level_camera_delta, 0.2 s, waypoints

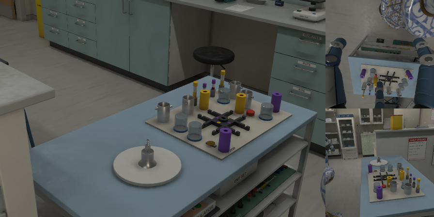R 671 438 1246, 0 100 0, -91 0 -41, 142, tips 0 -82 147, 71 41 147, -71 41 147. Base. Camera 764, 1 44 90, 100 -3 0

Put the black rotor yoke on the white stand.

hold
